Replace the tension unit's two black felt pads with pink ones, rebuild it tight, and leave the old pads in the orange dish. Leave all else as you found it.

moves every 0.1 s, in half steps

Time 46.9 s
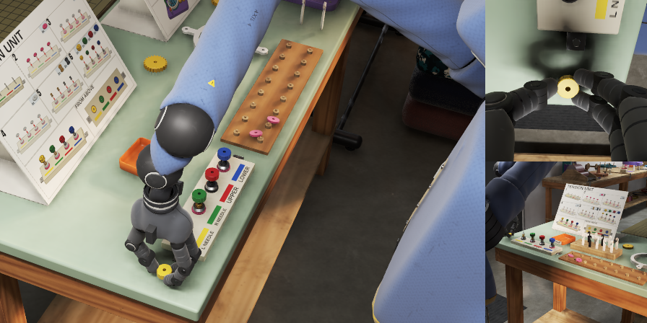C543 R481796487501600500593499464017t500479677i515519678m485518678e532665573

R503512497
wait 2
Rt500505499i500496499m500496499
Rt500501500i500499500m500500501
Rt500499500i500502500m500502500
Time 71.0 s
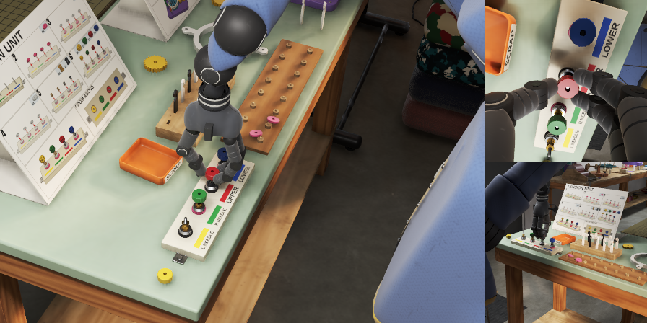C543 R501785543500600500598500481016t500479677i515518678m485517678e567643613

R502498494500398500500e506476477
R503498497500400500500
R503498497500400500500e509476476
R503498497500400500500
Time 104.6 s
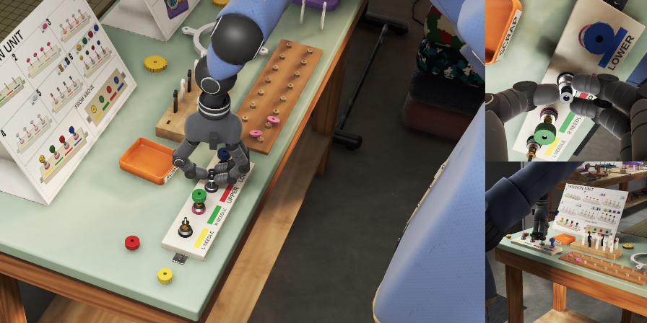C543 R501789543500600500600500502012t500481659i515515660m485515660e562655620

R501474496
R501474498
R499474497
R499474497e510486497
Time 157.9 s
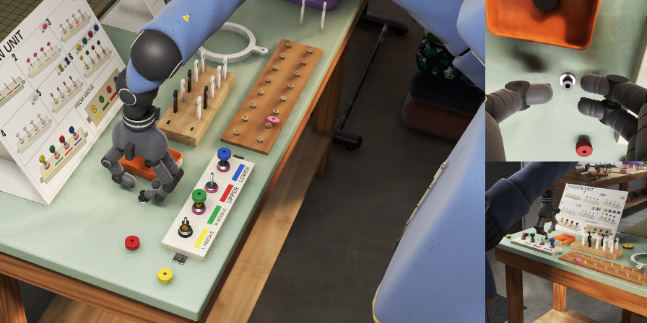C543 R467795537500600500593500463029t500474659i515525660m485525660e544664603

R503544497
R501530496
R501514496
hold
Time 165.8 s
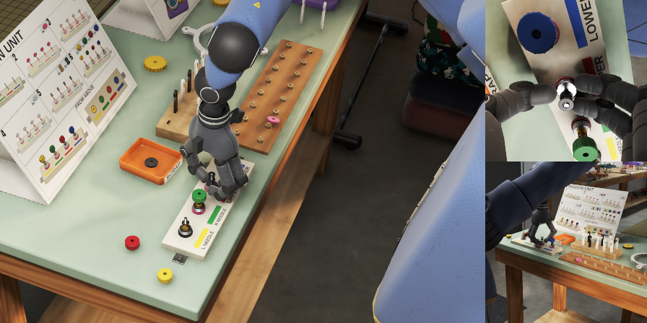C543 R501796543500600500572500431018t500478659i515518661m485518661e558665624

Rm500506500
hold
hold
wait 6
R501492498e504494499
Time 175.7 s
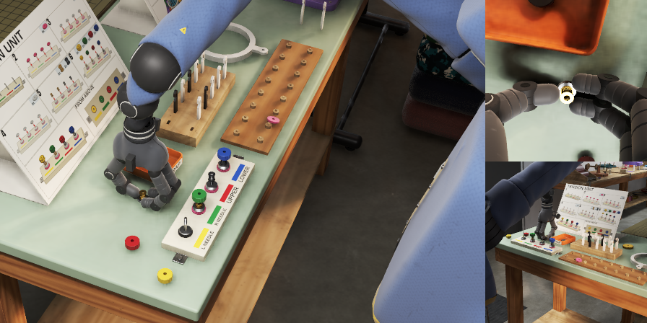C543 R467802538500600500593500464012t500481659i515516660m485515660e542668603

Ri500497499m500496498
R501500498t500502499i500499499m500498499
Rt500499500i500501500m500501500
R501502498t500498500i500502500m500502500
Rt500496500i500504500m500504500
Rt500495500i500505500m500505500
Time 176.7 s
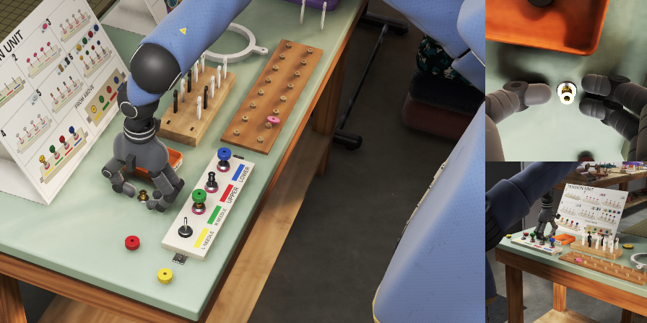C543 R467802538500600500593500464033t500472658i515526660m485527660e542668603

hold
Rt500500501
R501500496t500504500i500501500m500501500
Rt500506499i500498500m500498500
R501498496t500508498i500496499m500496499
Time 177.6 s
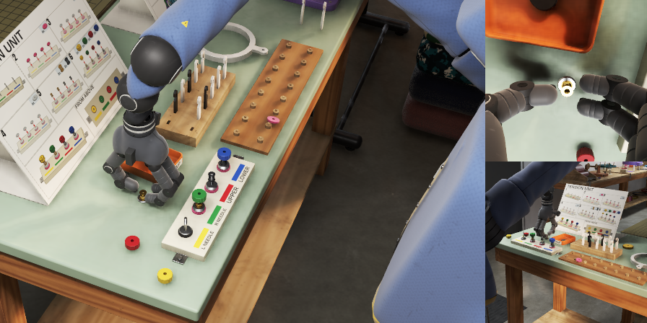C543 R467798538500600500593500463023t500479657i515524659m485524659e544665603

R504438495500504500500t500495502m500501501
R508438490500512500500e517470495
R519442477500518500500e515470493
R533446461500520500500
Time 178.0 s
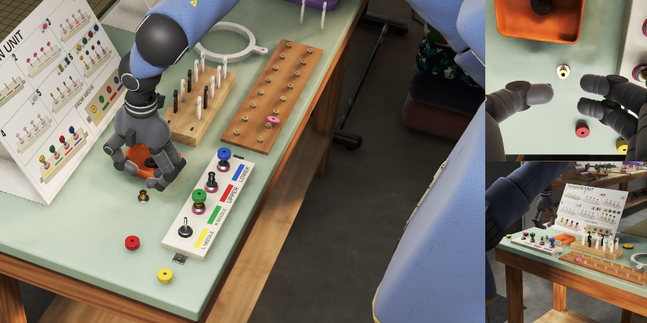C543 R468784536499600500590500457028t500474658i515524660m485524660e548658602

R551460442501522498500
R561476430501524498500
R566492422501526498500
R567502424500526500500e489506488
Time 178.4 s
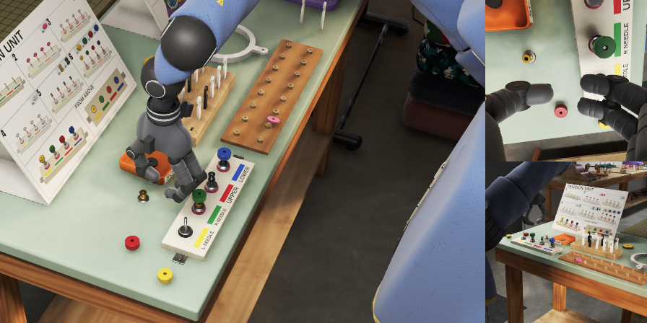C543 R481779522500600500581500441028t500474659i515525660m485524660e549655601

R554518438500522500500
R540532453499518497500
R522552474499512497500
R508566488
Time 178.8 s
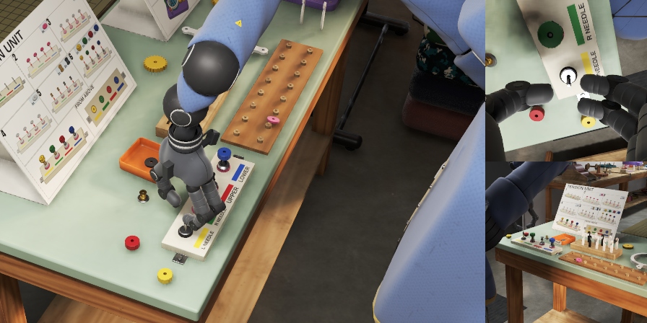C543 R489785513500600500572500431028t500474659i515525660m485525660e545660599

R501562496
R503548499e483530500
R503526499
R503510497
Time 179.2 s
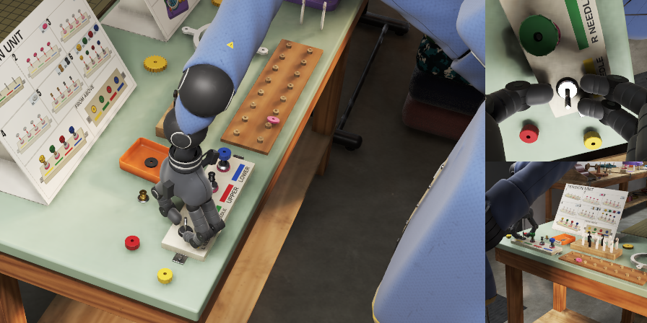C543 R489796512500600500572500431028t500474659i515525660m485525660e541666599

hold
hold
Rt500504500i500498500m500498500
Rt500511500i500489500m500490500
Rt500502500i500499500m500499500
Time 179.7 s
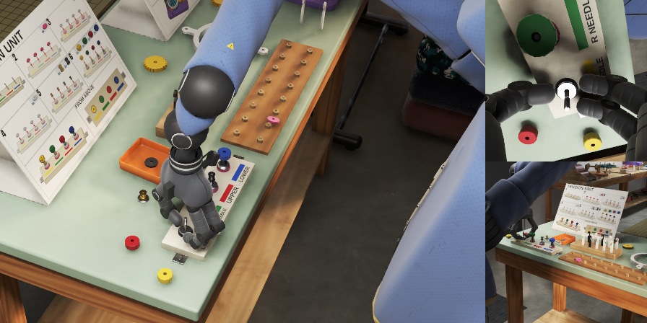C543 R490796512500600500572500431021t500478659i515522660m485522660e541666599

Rt500499500i500499500m500499500
Ri500495500m500495500
Ri500495500m500495500
Rt500499500i500495500m500495500
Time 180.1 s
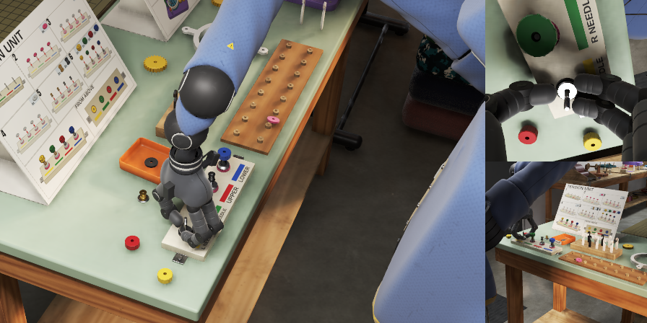C543 R490796512500600500572500431017t500478659i515517660m485517660e541666599

Rt500502500i500500499m500500499
Rt500504499i500499499m500499499
Rt500506500i500498500m500498500
Rt500505500
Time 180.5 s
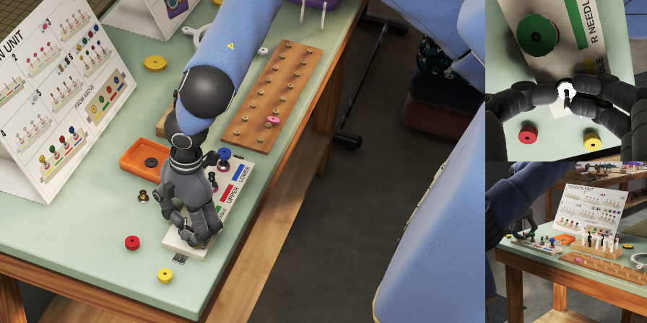C543 R490796512500600500572500431012t500481658i515515659m485515659e541666599

Rt500500501i500501501m500501501
Rt500501498i500499499m500499499
Rt500503497i500497498m500497498
Rt500504497m500496498
hold
Rt500505498i500496499
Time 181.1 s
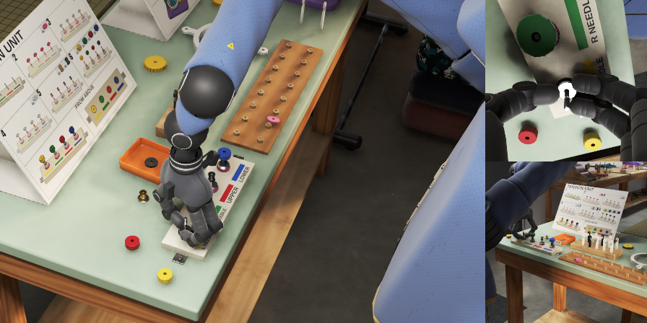C543 R490796512500600500572500431012t500481658i515515660m485515660e541666599

Rm500496498
hold
R501498498
R501490498
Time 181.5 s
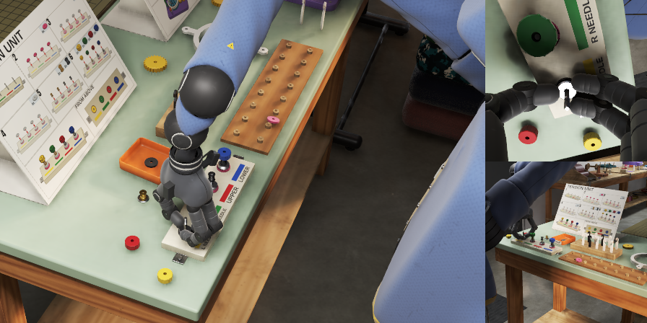C543 R490796512500600500572500431012t500481659i515515660m485515660e541666599

R501480498
R501474498
R501472498
R501472498
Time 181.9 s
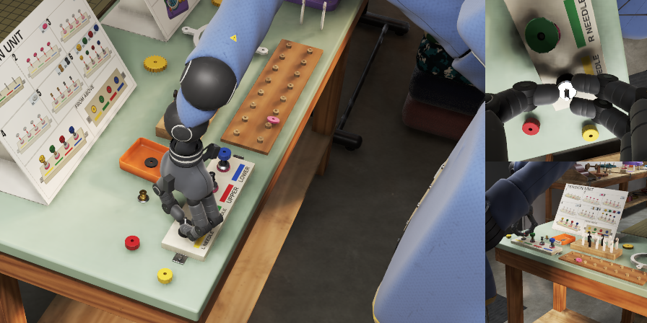C543 R490792512500600500572500431012t500481659i515515660m485515660e542664599

R501472498
R501472498
R501472498
R501474498
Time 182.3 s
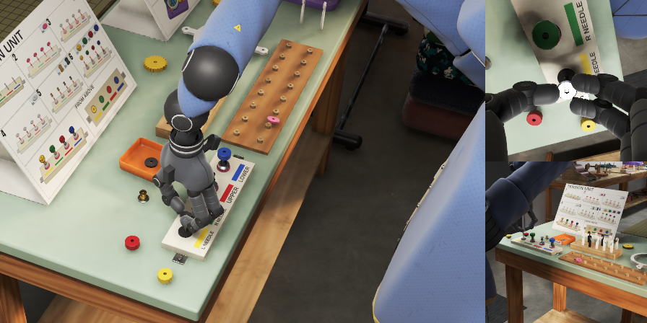C543 R490786512500600500572500431012t500481659i515515660m485515660e544661599

R499474497
R499472497e510482497
R501470496
R496470499500496500500
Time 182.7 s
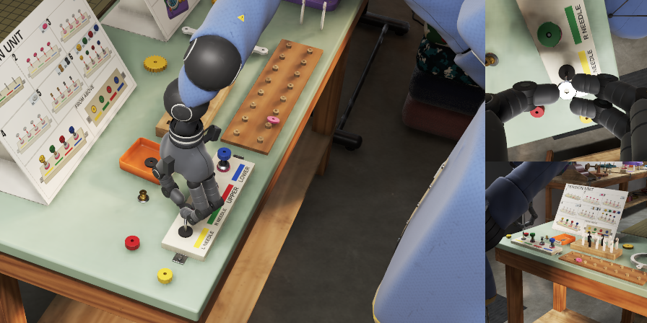C543 R490781512500600500572500431012t500481659i515515660m485515660e547657599

R488470504500494500500
R470474513500490500500
R454478522500486500500
R434488530500482500500
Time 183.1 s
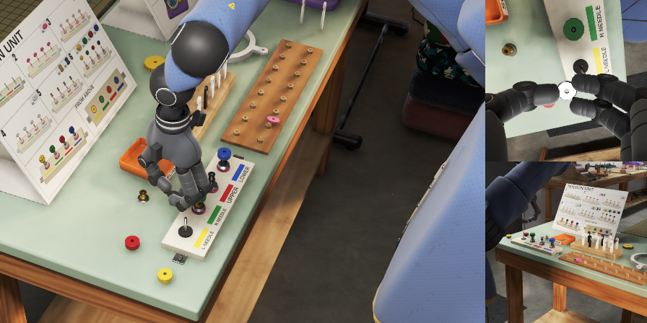C543 R482775516500600499578500438012t500481659i515515660m485515660e548654598

R421496536502478501500e491498478
R418512539502478501500e482506472
R421526538502478501500e476518479
R439548529501478503500e471532485
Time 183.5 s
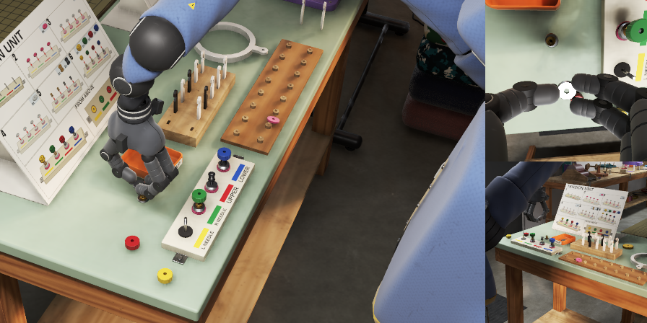C543 R467778524501600500586499449012t500481659i515515660m485515660e545656593

R457564521501478503500e471540492
R476566508499482502500e473540497
R490566503499484502500
R498562499501490503500
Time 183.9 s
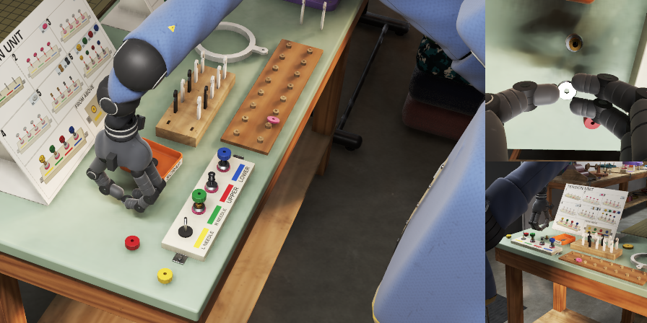C543 R460793527501600500593499463012t500481659i515515660m485515660e539663592

R500556500
R501544498
R503532499
R503516497
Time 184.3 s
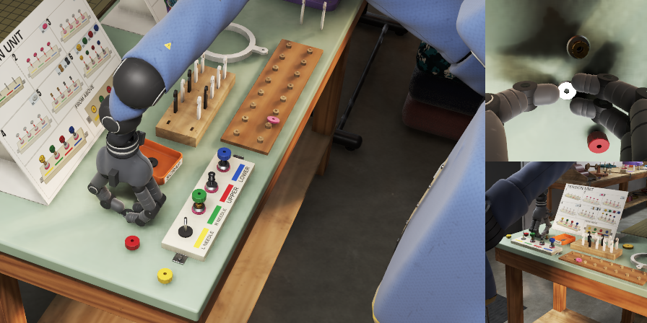C543 R460802527500600500593500463012t500481658i515515660m485516660e536669593

hold
hold
R501498498
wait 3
Rt500504498i500498499
R501500498t500501500i500499500m500499500
Rt500499500i500501500m500501500
Rt500497500i500503500m500503500
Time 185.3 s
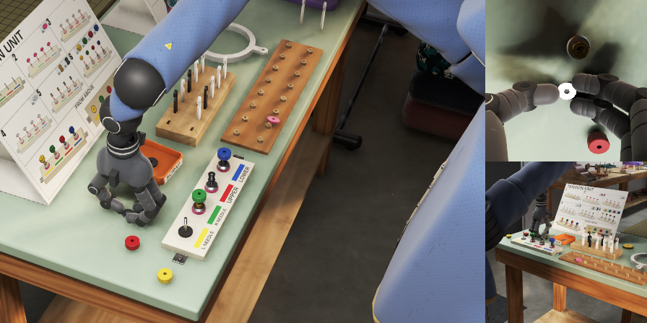C543 R460802527500600500593500463012t500481658i515515660m485516660e536669593

R501502498t500496500i500504500m500504500
Rt500495500i500507500m500505500
Rt500492501i500510500m500508500
Rt500492501i500510501m500508501
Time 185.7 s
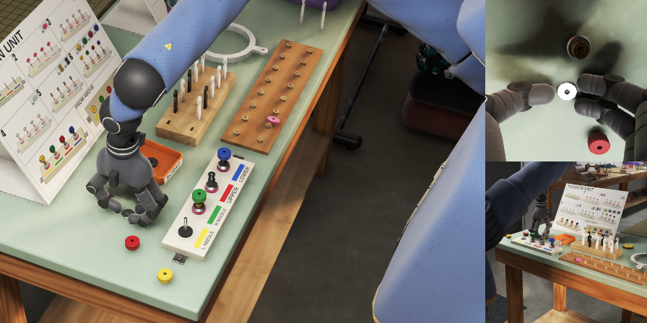C543 R460802527500600500593500463022t500476658i515521659m485521659e536670593

Ri500508501m500507501
Rt500496501i500505501m500505501
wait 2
Rt500503500i500501500m500501500
Rt500506499i500498499m500498499
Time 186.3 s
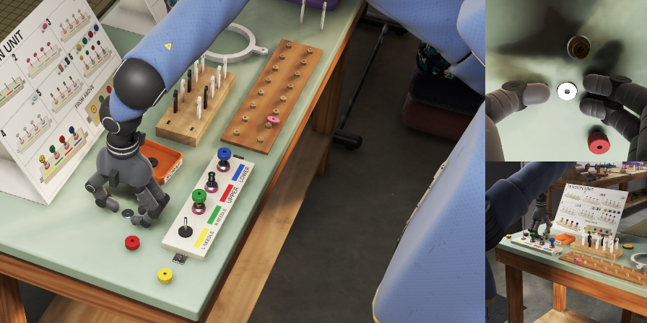C543 R460802527500600500593500463034t500471658i515528660m485527660e536670593

R503496499t500507498i500496499m500496499
R503480499t500506498
R501462498t500503499
R501448496i500498500m500498500
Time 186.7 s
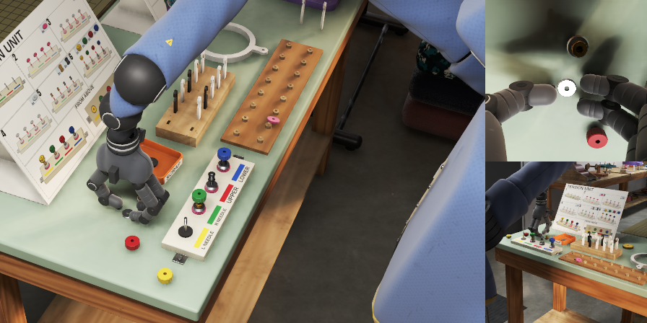C543 R460800527500600500593500463024t500478656i515524659m485524659e537667593

R503440497t500496502i500500501m500501501
R508432494500508500500t500495502i500501501
R521428488500518500500e523464502
R550438473501524498500e524468509
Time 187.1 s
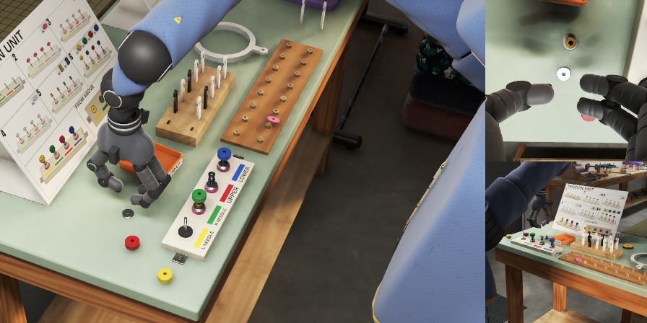C543 R461787526499600500592501460027t500475658i515524660m485524660e542660593

R575450461501528498500e524474517
R598472450500530500500e519488524
R604494448500532500500e511502523
R591522454499530497500e498520518
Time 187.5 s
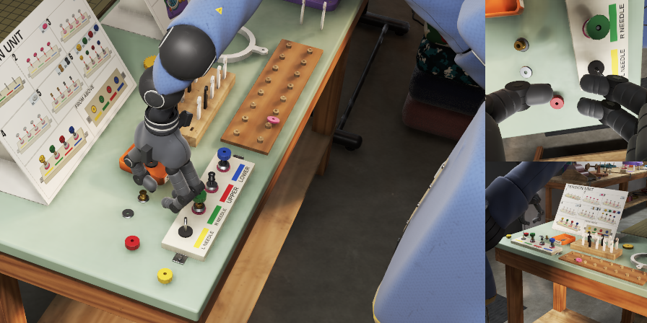C543 R481779517499600500579501439028t500474658i515524660m485524660e547656598

R565538466499524497500
R535550480
R512552489
R501550496
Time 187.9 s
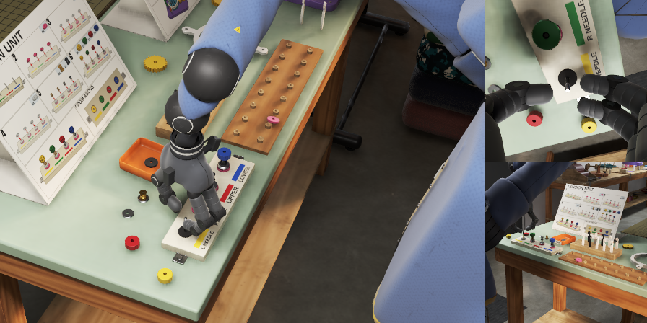C543 R489788512499600500572501431028t500474658i515524660m485524660e543662599

R501548498
R501536498
R501524496
R501512498
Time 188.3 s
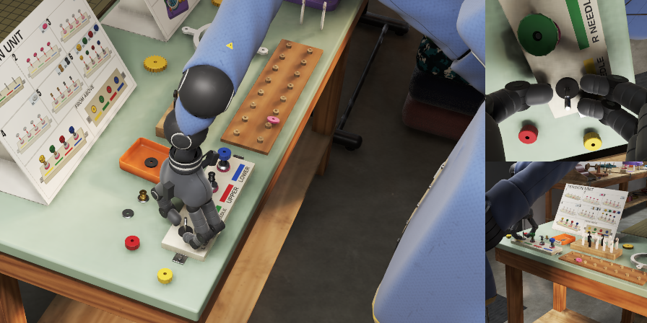C543 R489797512500600500572500431028t500474658i515524660m485524660e540668599

hold
R503498499
hold
hold
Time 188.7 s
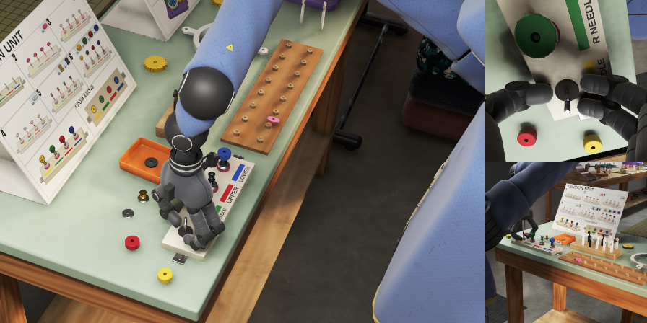C543 R490797512500600500573500431028t500474658i515524660m485524660e540668600

Rt500502500i500499500
Rt500506500i500495500m500495500
hold
Ri500495500m500495500
Rt500503500i500495500m500495500
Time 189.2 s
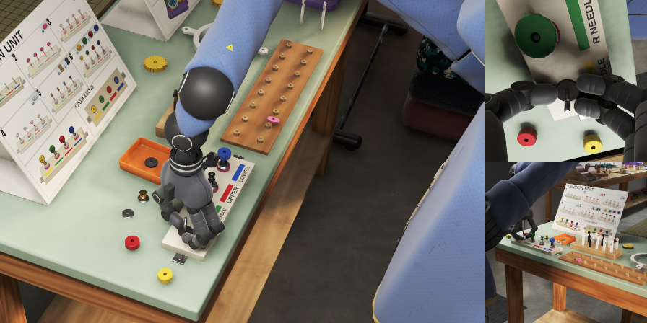C543 R490797512500600500572500431018t500479658i515520660m485520660e540668600

Ri500495500m500495500
Rt500498500i500499500m500501500
Rt500500499i500499499m500499499
Rt500502498i500498498m500498498
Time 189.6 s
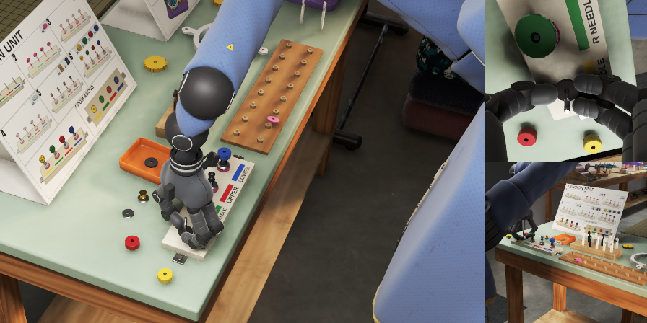C543 R490797512500600500572500431017t500479658i515517660m485518660e540668600

Rt500505498i500496498m500495498
hold
hold
R501486498
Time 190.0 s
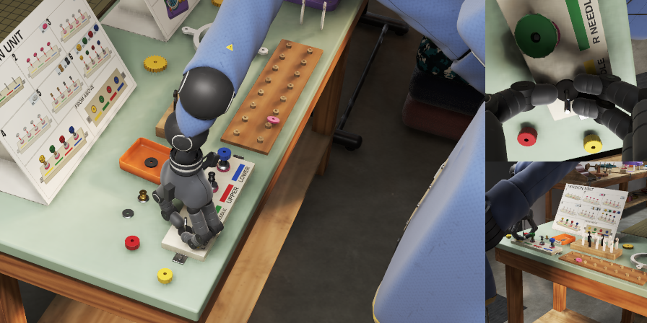C543 R490797512500600500572500431016t500479658i515517660m485518660e540668600

R501472498
R501464498e511478498
R501464498e511478498
R501466498e510482497
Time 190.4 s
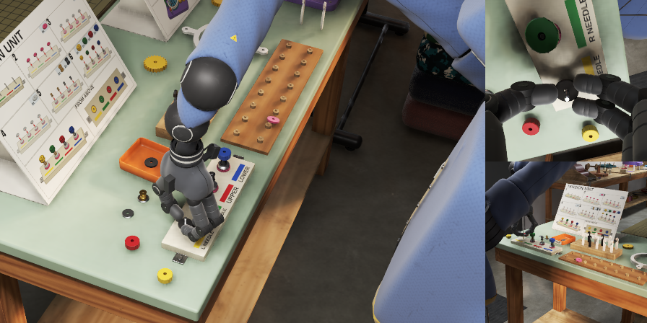C543 R490791512500600500573500431016t500479659i515517660m485518660e542664599

R499466497e511484500
R499466497e511484500
R501466498
R501464498
